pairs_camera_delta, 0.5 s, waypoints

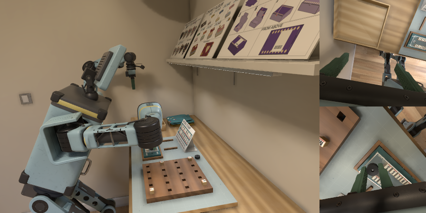R -44 217 1102, 7 97 24, -89 -4 45, 27. L -191 -143 1482, 8 97 24, 16 23 -96, 110. Base. Camera 554, -8 -97 -24

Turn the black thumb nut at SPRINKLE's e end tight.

R: position x=+0 y=+0 z=+0 rotation rx=+4.7 ry=+60.9 rz=+15.1 grip=-5 | L: position x=+0 y=-1 z=+0 | base forward=+0 left=+0 turn_left=+0.0
